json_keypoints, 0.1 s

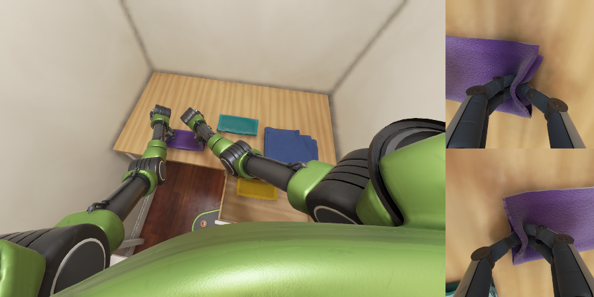R 580 7 846, 5 15 -99, 34 93 16, 2, tips 0 -5 143, 12 15 146, -12 14 147. L 656 206 844, -6 -15 -99, 34 93 -16, 3, tips 0 5 144, 12 -15 147, -12 -15 147. Base. Head -12 64. Camera 95 -12 1712, 43 -9 -90, -21 -98 0
{"right": {"points": [573.1, -11.1, 964.3, 575.9, -3.5, 844.1, 583.3, 16.9, 847.6], "thumb": [0.0, -4.6, 143.4], "index": [11.5, 14.5, 146.1], "middle": [-11.5, 14.3, 146.5]}, "left": {"points": [662.6, 223.6, 962.7, 659.7, 216.2, 842.4, 651.9, 194.9, 846.1], "thumb": [0.0, 5.4, 144.5], "index": [11.5, -14.8, 146.7], "middle": [-11.5, -14.6, 146.8]}, "base": [0.0, 0.0, 0.000], "head": [-0.211, 1.116]}

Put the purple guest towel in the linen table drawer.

{"right": {"points": [573.1, -12.1, 963.4, 573.7, -10.3, 842.2, 585.2, 21.3, 847.5], "thumb": [0.0, -18.7, 145.4], "index": [11.5, 21.5, 146.1], "middle": [-11.5, 21.3, 146.5]}, "left": {"points": [662.5, 223.7, 962.0, 659.1, 215.2, 841.9, 652.4, 196.6, 845.1], "thumb": [0.0, -5.4, 139.3], "index": [11.5, -4.2, 143.0], "middle": [-11.5, -4.0, 142.9]}, "base": [0.1, 0.2, 0.000]}
